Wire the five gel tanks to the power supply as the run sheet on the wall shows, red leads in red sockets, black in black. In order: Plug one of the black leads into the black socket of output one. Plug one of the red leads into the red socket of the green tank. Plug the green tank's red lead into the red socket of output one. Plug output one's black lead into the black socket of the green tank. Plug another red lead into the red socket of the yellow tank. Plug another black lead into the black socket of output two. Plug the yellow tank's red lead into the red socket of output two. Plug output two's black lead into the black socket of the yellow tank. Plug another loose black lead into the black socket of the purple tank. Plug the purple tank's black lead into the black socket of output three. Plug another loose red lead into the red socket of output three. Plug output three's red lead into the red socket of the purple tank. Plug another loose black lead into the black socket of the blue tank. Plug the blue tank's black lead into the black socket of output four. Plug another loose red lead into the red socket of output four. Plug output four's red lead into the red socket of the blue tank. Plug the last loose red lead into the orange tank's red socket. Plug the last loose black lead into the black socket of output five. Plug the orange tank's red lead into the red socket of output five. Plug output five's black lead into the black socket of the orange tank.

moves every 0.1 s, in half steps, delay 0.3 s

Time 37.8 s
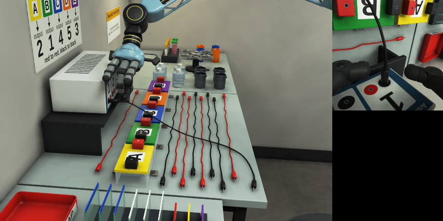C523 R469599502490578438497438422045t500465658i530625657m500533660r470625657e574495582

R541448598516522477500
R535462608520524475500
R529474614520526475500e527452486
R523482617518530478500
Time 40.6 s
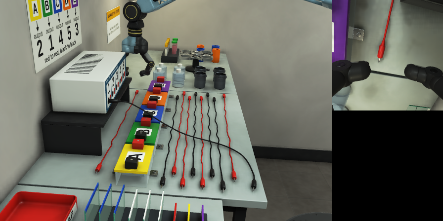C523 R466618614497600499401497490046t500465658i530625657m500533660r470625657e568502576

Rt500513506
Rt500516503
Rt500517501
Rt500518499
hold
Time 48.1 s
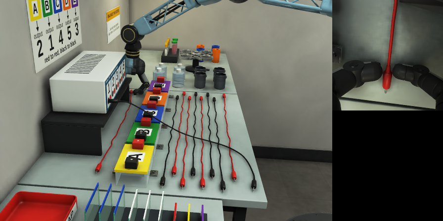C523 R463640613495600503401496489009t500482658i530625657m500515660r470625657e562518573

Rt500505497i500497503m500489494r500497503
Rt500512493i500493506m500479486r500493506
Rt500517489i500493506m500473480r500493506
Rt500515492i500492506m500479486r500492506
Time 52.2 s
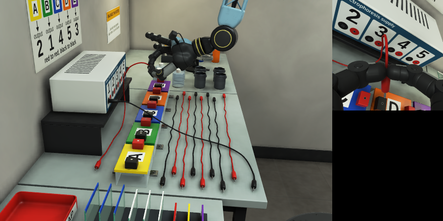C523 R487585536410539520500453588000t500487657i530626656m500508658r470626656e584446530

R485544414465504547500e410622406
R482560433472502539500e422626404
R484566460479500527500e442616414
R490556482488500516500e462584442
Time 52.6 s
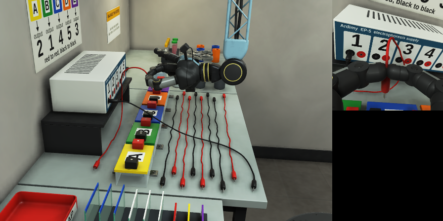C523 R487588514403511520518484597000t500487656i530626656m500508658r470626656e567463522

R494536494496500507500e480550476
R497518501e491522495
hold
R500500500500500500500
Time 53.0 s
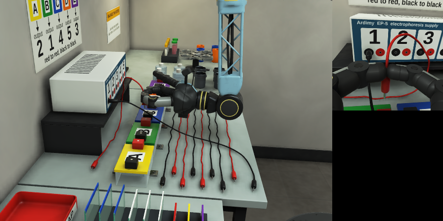C523 R484600507402497520520500598000t500487656i530626656m500508659r470626656e555485505

R500500500
hold
R503504499
R505508499
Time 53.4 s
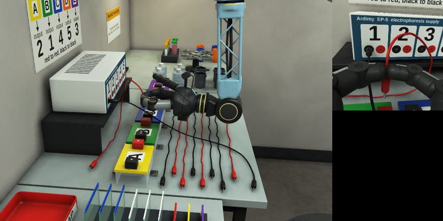C523 R484601507402497520520500598000t500487656i530626656m500508659r470626656e554488504

R504512500
R504512500
R504510500
R504510500
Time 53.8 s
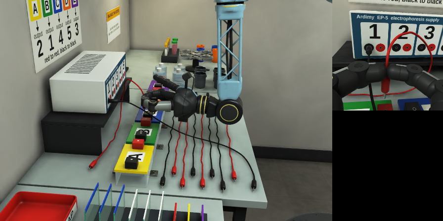C523 R485602507402497520520500598000t500487656i530626656m500508659r470626656e553489504

R504510500
R504510500
R505508499
R504510500
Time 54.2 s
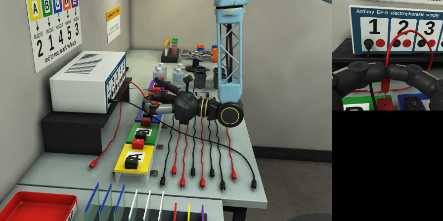C523 R486605507402497520520500598000t500487656i530626656m500508659r470626656e552492504

R499510502
R493510503
R495508501
R497506501
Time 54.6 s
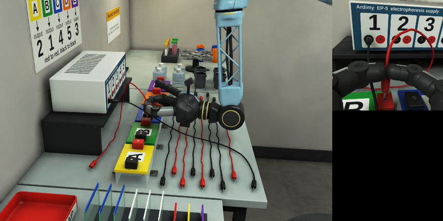C523 R486607507402497520520500598000t500487656i530626656m500508659r470626656e552493504

R497506501
R502506501
R505504499
R508502498
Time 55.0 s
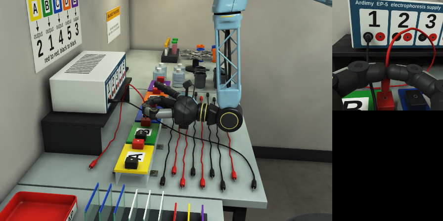C523 R485609507402497520520500598000t500487656i530626656m500508659r470626656e551495504

R511502497
R512504496
R511506497500500500500
R508508498
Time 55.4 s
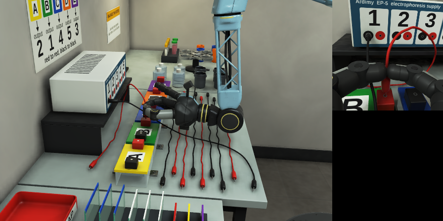C523 R486609507402497520520500598000t500487656i530626656m500508659r470626656e551496504

R505512499
R503516499
R503516499
R503518499
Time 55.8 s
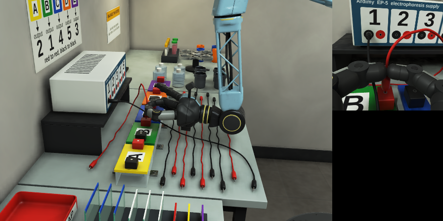C523 R487610507402496520520500598000t500487657i530626656m500509659r470626656e550497504

R503520499
hold
hold
hold
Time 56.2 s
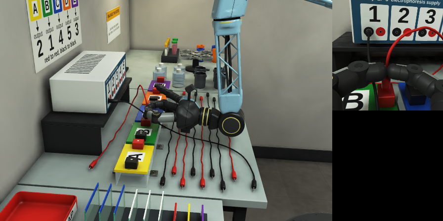C523 R487612507402496520520500598000t500487657i530626656m500509659r470626656e550499504

R503510499t500499501i500499500m500504501r500499501
R503506499t500494502m500509501
R501504498t500491502i500501499m500513501
R498502499t500490501i500505496m500510500
R498500499i500505496m500503500
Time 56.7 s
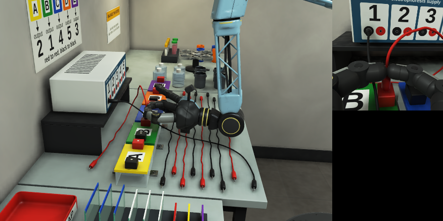C523 R487612507402496520520500598000t500487657i530624658m500509660r470626656e550499504

R500496500t500498500i500502498m500499500
Rt500501500
R503498499t500502500
R510500499i500502498e501502491
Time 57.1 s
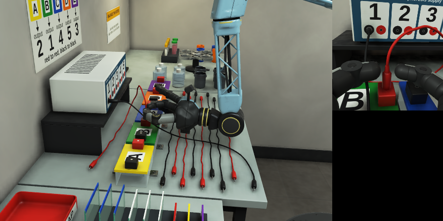C523 R487612507402497520520500598018t500478658i530625657m500519660r470625657e550499504

R518498497
R532492494
R547482496503500499500
R570464493508500495500
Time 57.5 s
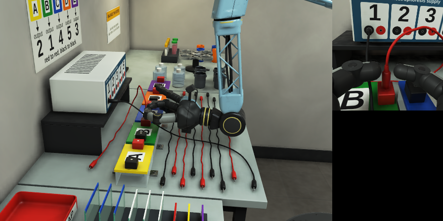C523 R488612506402497520520500598016t500479658i530623659m500518660r470625657e550499503

R584448488514500492500
R581438486520502491500e529432468
R564440487521502489500e534428462
R542450488518500490500e533436473
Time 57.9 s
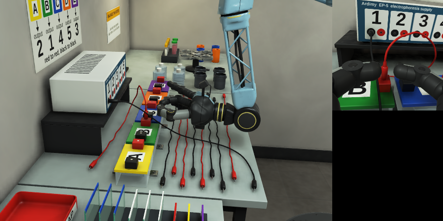C523 R500606505402499519519495598016t500479658i530623659m500518660r470625657e552494502

R527464493515500490500
R514482497
R504494498503500499500
hold
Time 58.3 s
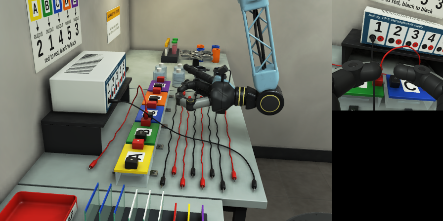C523 R513594502402504519518480596016t500479658i530623659m500518660r470625657e558479496

R499500502
Rr500499500
Rt500492508i500498501m500508507r500495504
Rt500472518i500489508m500530518r500485511
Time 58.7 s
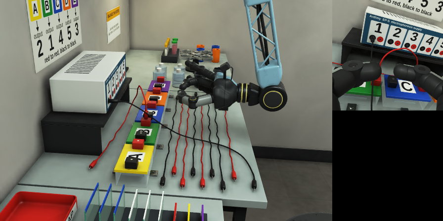C523 R514593502402505520518477596016t500479658i530623659m500518660r470625657e560476495

Rt500445520i500478514m500549519r500475517
Rt500442512i500475514m500557511r500472517
Rt500454501i500483508r500479511
Rt500474496i500493502m500520498
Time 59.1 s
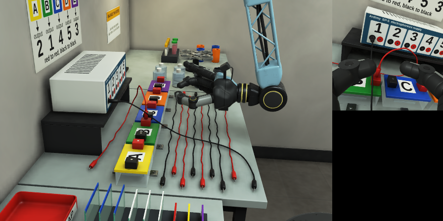C523 R514593502402505520518477596048t500465671i530613667m500536674r470616664e560476495

Rt500487496i500501498m500511497
Ri500503497
R501500498503500499500t500499499i500503496m500501499r500498501
R501496494513500494500t500504499i500499496m500495499r500494500
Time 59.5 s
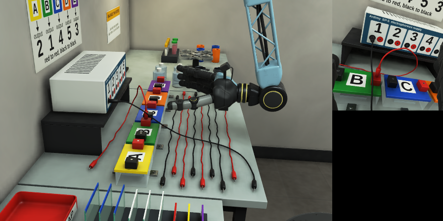C523 R514593502402505520518477596149t500412677i530586682m500584680r470591678e560476495

R499490486525498485500t500508500i500495497m500491500r500491500
R497484477541496475500t500510500i500492499m500490500r500490500
R496478472553494467500t500510500i500491500m500490500r500490500
R494476468556494461500t500509500i500490500m500490500r500490500
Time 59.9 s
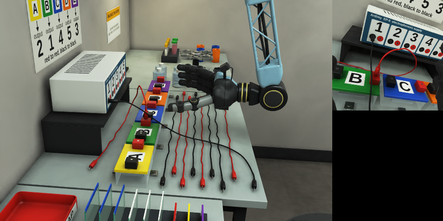C523 R514593501402507520517470594149t500412676i530585679m500584678r470586679e561475493

R490476466556492461500t500507500i500490500m500489500r500489500
R482478468554490460500t500506500i500490500m500489500r500489500
R477478468550488460500t500506500i500490500m500489500r500489500
R476478467546484458500t500507500i500489500m500489500r500489500
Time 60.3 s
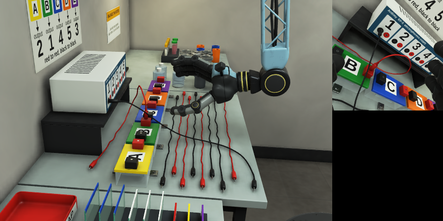C523 R512589495405522521501435576125t500423676i530573679m500572678r470573678e573460485

R473480467544480459500t500508500i500489500m500489500r500489500
R474480470541474459500t500509499i500489500m500489500r500489500
R474482470539468458500t500509500i500489500m500489500r500489500
R476482469538462457500t500510500i500489500m500488500r500489500
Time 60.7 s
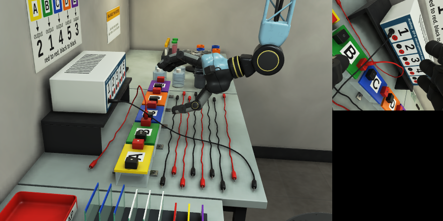C523 R507585488412541522472415545105t500430677i530561679m500558678r470560678e589444480

R480482471535456458500t500510500i500489500m500488500r500488500e550466498
R483484471532446459500t500510500i500489500m500488500r500488500
R484488472531440460500t500510500i500488500m500488500r500488500
R485490475531434465500t500510500i500488500m500488500r500488500
